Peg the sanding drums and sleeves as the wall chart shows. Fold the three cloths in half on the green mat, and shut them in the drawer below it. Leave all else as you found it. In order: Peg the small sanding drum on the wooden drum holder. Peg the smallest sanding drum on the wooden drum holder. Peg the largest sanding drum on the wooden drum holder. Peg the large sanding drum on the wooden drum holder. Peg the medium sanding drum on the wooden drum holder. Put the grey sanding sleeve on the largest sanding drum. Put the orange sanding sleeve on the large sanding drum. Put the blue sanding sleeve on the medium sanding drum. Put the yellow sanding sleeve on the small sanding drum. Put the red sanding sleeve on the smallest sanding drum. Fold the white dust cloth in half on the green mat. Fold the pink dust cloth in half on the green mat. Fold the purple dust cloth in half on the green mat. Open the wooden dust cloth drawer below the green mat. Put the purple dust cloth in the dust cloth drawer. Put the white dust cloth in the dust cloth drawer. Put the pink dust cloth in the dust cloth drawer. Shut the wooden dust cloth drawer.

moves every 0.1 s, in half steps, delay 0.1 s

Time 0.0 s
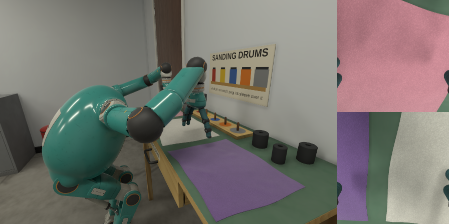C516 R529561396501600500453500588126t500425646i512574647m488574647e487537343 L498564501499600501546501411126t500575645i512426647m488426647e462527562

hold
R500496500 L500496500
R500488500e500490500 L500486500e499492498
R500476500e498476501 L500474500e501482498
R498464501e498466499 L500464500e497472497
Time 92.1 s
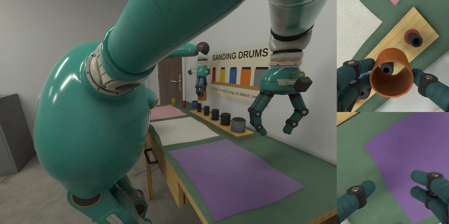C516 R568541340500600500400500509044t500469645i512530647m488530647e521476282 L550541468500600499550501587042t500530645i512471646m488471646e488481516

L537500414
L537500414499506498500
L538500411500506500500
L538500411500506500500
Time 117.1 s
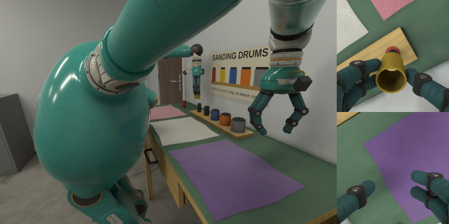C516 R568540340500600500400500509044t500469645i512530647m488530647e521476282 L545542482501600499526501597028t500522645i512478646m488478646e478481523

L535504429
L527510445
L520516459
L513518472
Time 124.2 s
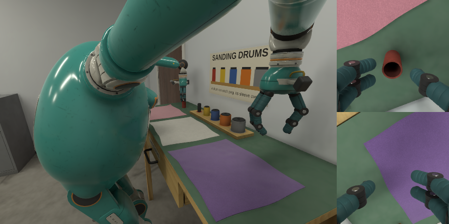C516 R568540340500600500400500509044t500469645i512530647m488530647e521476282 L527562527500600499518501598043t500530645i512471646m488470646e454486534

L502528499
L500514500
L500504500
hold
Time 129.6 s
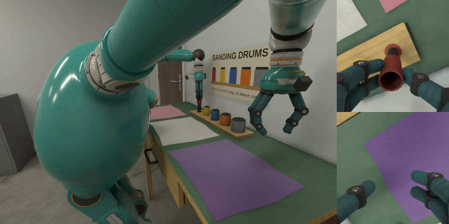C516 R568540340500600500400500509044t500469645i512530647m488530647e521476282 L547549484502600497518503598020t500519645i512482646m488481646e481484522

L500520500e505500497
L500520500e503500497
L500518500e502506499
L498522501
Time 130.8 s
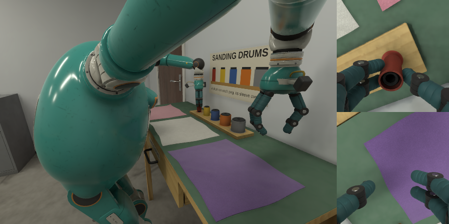C516 R568540340500600500400500509044t500469645i512530647m488530647e521476282 L547561484502600497518503598020t500519645i512482646m488481646e482489522

L500506500
hold
hold
hold
Lt500496499i500503500m500504499
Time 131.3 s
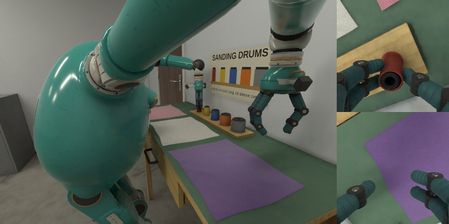C516 R568540340500600500400500509044t500469645i512530647m488530647e521476282 L547562484502600497518503598020t500519645i512482646m488481646e482489522

Lt500499500i500501500m500501500
Lt500501500i500499500m500498500
Lt500503500i500497500m500497500
Lt500504500i500496500m500496500
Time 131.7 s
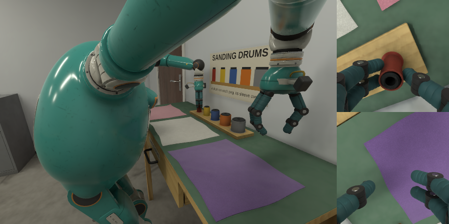C516 R568540340500600500400500509044t500469645i512530647m488530647e521476282 L547562484502600497518503598023t500520645i512481646m488480647e482489522

Lt500508500i500491500m500492500
Lt500511500i500490500m500490500
Li500491500
Lm500495500
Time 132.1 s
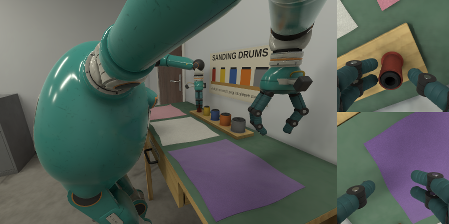C516 R568540340500600500400500509044t500469645i512530647m488530647e521476282 L547562484502600497518503598041t500530645i512472646m488472647e482489522

hold
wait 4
L500496500
L500488500
L500476500
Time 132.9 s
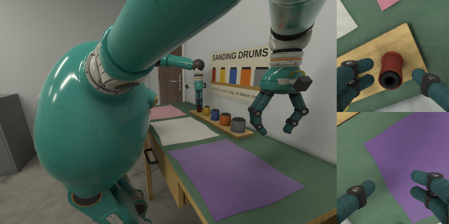C516 R568540340500600500400500509044t500469645i512530647m488530647e521476282 L547562484502600497518503598048t500533645i512468646m488468647e482489522

L498466501
L500458500
L500454500
L500462500
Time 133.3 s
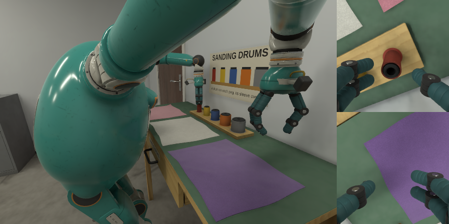C516 R568540340500600500400500509044t500469645i512530647m488530647e521476282 L547555484502600497518503598048t500533645i512468646m488468647e481486522

L500472500
L500484500
hold
hold
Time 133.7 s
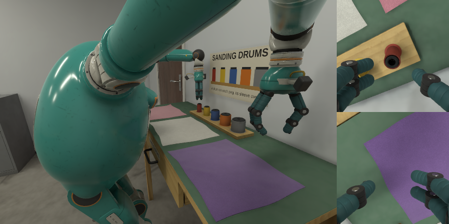C516 R568540340500600500400500509044t500469645i512530647m488530647e521476282 L547549484502600497518503598048t500533645i512468646m488468647e480484522

hold
B497500500
B488501500
L498498499 B475503500
B463504500
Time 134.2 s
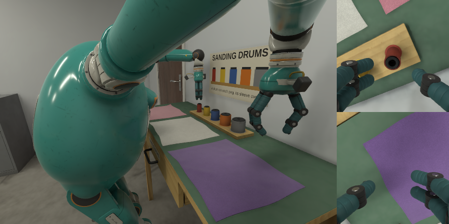C516 R567541339499600500400499509044t500469645i512530647m488530647e519476282 L546549484501600497518503598048t500533645i512468646m488468647e479484522

B452505501
B444506501
B439507500
B438507500
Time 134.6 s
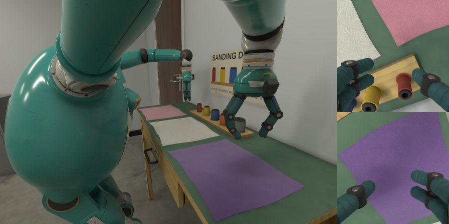C516 R548540335500600500400500509044t500469645i512530647m488530647e500476278 L526548479501600497518503598048t500533645i512468646m488468647e459484517

B439506501
B443506501
B449506500
B458505500
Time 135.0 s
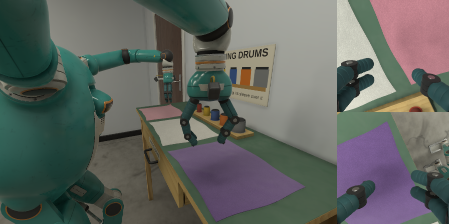C516 R521540329500600500400500509044t500469645i512530647m488530647e475476271 L499548473502600497517503598048t500533645i512468646m488468647e433484511

B469503500
L504502501501500502500 B482502500
hold
hold
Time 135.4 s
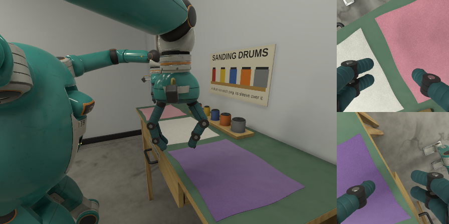C516 R506540325500600500400500509044t500469645i512530647m488530647e460476268 L485548469502600497517502598048t500533645i512468646m488468647e419484507

hold
hold
hold
hold
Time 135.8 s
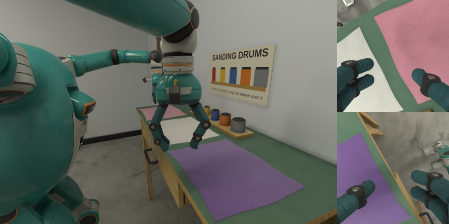C516 R508541325500600500400500509044t500469645i512530647m488530647e461476268 L486549470501600497517502598048t500533645i512468646m488468647e419484507

hold
hold
hold
R500502508500498500500t500498500i500501500m500502500 L501500498500504500500t500502500i500498500m500498500
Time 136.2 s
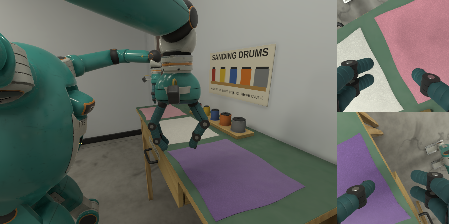C516 R508540325500600500400500509044t500469645i512530647m488530647e461476268 L486548470501600497517502598048t500533645i512468646m488468647e419484507

R502504516t500490500i500510500m500510500 L505502497500506500500t500510500i500490500m500490500
R507506527500496500500t500482500i500517500m500518500 L507506494500510500500t500516500i500484500m500484500
R509508535500494500500 L509508494500514500500
R510512547500492500500i500510500 L512508491502518499500
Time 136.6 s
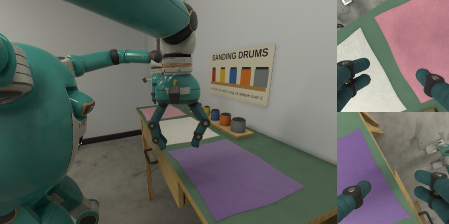C516 R508541329500600500400500507060t500460646i512538647m488538647e463476270 L487549469501600497522503597064t500541645i512460647m488461647e420484507

R513514557500490500500 L515510488502522499500
R513516565500488500500t500499500 L519512485500526500500
R515518571500486500500 L519514485500528500500
R516518574500486500500 L519514485502530499500
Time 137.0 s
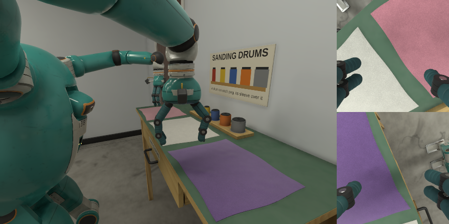C516 R511544340499600500400499500079t500451645i512548647m488548647e472476278 L490551466500600498538502593079t500549645i512452646m488453647e424486504

R516518574499486498500 L519514485502530499500
R515518573501486498500e541504561 L519512485502530499500
R515516573502488499500e537504562 L518512483500530500500
R515516573500488500500e535510563 L520512482500528500500
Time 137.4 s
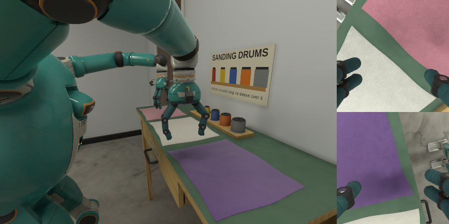C516 R514548357500600500401500489080t500451645i512548647m488548647e482478291 L494554463500600499558501582080t500549645i512452646m488453647e429488501

R515516573500486500500e532510566 L520512482501528498500
R515520573500486500500 L519516485502530499500
R517516572501488498500 L519512485502530499500
R515518573501488498500 L518514483500528500500
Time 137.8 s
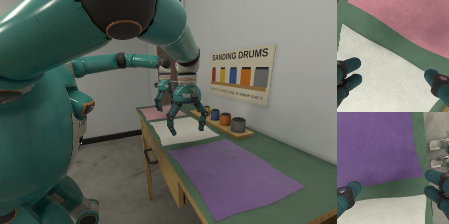C516 R518552373499600499402499479080t500451645i512548647m488548647e490480306 L498557459500600499574501567080t500549645i512452646m488453647e433490497

R515518573500486500500 L519514485499528498500
R515522571500486500500 L519516485502530499500
R514528569502488499500 L519520485502530499500
R511538557502492499500 L517526485500526500500
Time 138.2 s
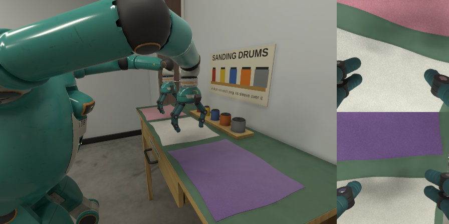C516 R521556388500600499405499470080t500451645i512548647m488548647e494484321 L502560456500600500587500549080t500549645i512452646m488453647e437493493

R508544544 L515534488500522500500
R504542530 L509536494
R503536518 L503534497501504498500
R501528512 L499528498
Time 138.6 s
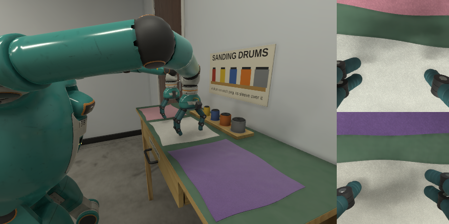C516 R523565399499600500406499466080t500451645i512548647m488548647e496491331 L505567453499600500594501535080t500549645i512452646m488453647e440497489

R500520508 L499520498500500500500
R501510504 L500510500
hold
hold
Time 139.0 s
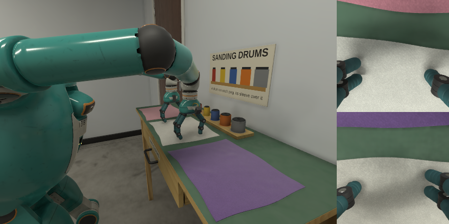C516 R523569400500600500406500467080t500451645i512548647m488548647e496493334 L505571453500600500594500534080t500549645i512452646m488453647e441499489

hold
R500502500 L500504500
R500506500 L500506500
R500508500 L500508500
R500506500 L500506500
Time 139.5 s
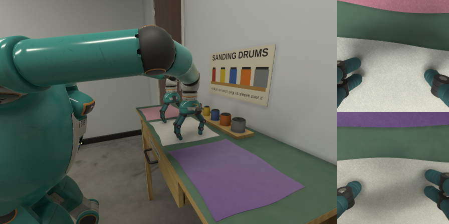C516 R523570400500600500406500467080t500451645i512548647m488548647e496494334 L505572453500600500594500534080t500549645i512452646m488453647e441500489

R500506500 L500506500
R500506500 L500506500
L500506500
hold
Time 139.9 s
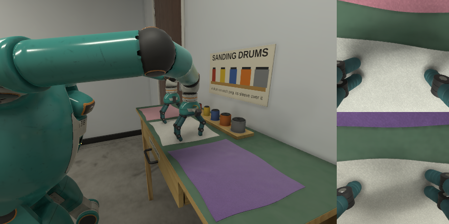C516 R523571400500600500406500467080t500451645i512548647m488548647e496494334 L505573453500600500594500534080t500549645i512452646m488452647e441500489

hold
R500502500t500509500i500492500m500492500 Lt500490500i500509500m500508500
R500504500t500513500i500488500m500488500 Lt500487500i500513500m500512500
Ri500488500m500488500 Lt500488500m500512500
Rt500511500i500488500m500488500 Lt500489500i500512500m500512500
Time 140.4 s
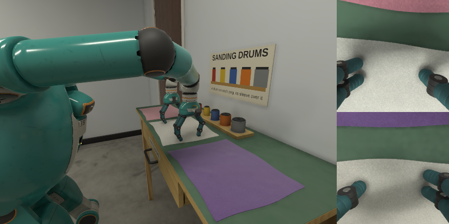C516 R523571400499600500406499467066t500459645i512544647m488543647e496495334 L505573453499600500594501534066t500539645i512457646m488457647e441500489

Rt500504500i500488500m500488500 Lt500496500i500512500m500512500
Rt500504500i500488500 Lt500496500i500512500m500511500
Rt500505500i500495500m500495500 Lt500496500i500503500m500503500
Ri500495500m500494500 Lt500487497i500509498m500509498
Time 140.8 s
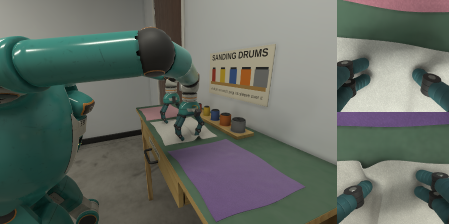C516 R523571400499600500406499466052t500466646i512536647m488535647e496495334 L504573453499600500594501534052t500533645i512463647m488464647e441500489

Rt500504499i500496499m500495499 Lt500479494i500516497m500515497
Rt500512497i500488498m500488498 Lt500479493i500519496m500518496
Rt500519494i500482496m500482496 Lt500486496i500516498m500514498
Rt500518495i500483497m500482496 Lt500495501m500507500
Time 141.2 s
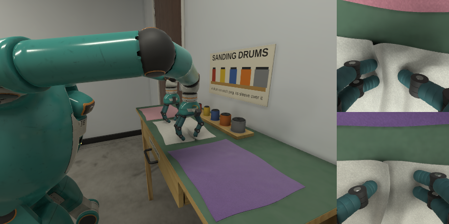C516 R523571400499600500406499466039t500475644i512531646m488531646e496495334 L505573453499600500594501534018t500512640i512476644m488478644e441501489

Rt500509498m500488498 Lt500501503i500502501m500502501
Rt500501501i500496500m500495500 Lt500503504i500501502m500499502
Rt500497503i500499502 Lt500503503i500500502
Rt500497503i500501502m500501502 Lt500503502
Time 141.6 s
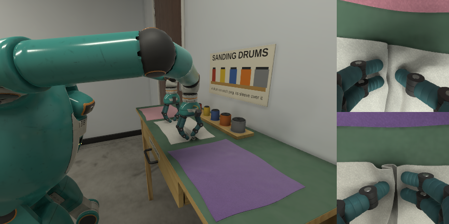C516 R523571400500600500406500467013t500487641i512518644m488516644e496495334 L505573453500600500594500534014t500512643i512480645m488482645e441500489

Rt500497503
Lt500501501m500499501
Ri500501501 Lt500501501i500499501
Rt500498501 Lt500501501
hold
hold
Rt500497501
Ri500502501m500501501
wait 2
Rt500495501i500504501m500504501 Lt500504501i500497501m500496501
Rt500484502i500515502m500515502 L501504502499500502500t500517502i500486502m500486502
R500504500498498501500t500471501i500526501m500527501 Lt500530501i500475501m500474501
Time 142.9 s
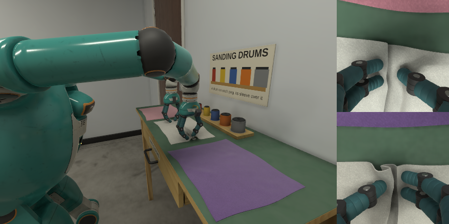C516 R523571400500600500406500467017t500483644i512519646m488517646e496494334 L505573453500600500594500534017t500514645i512480646m488481646e441500489

Rt500470501i500528501m500528501 L500504500499500502500t500531500i500473500m500472500
R500506500499500502500t500473499i500526499m500527499 Lt500526499i500475499m500475499
Rt500480498i500520498m500523498 L498506499499500502500t500518498i500479498m500480498
Rt500485498i500515498m500518497 Lt500513498i500484498m500485498
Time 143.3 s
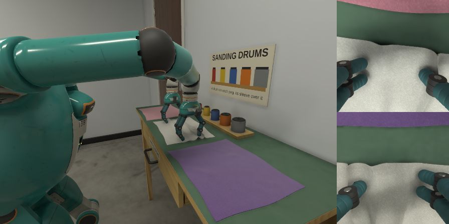C516 R524571401499600500406499466069t500456646i512543647m488541647e496494335 L505573453498600499594502534071t500545646i512457646m488456647e441501489

Rt500488499i500502500m500502500 Li500494500m500496500
Rt500493499i500496501m500495501 Li500504501m500504501
Rt500507501 Lt500495501
Rt500514501i500493501m500493501 Lt500488501i500508501m500508501
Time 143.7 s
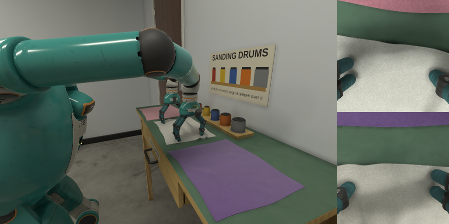C516 R523571400499600499406499466094t500443644i512554646m488554646e496495334 L505573453498600499594502534093t500555644i512445646m488445646e441501489

Rt500520501i500490501m500491501 L502502499t500482501i500511501m500510501
Rt500524499i500485500m500487500 Lt500478499i500515500m500514500
Rm500489500 Li500512500
Rt500511499i500493500m500493500 Lt500491499i500507500m500507500
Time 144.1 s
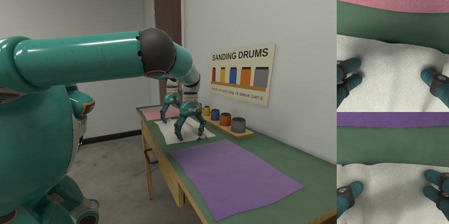C516 R524571401500600500406499466071t500457645i512545647m488545647e496494335 L505573453498600499594502534069t500541645i512455647m488455647e441501488

Rt500509499i500491499m500491499 Lt500493499i500510499m500510499
Rt500505500 Lt500496500m500508499
Rt500503500m500494499 Lt500498501i500507500m500506500
R500504500i500496500m500496500 Li500505500m500504500
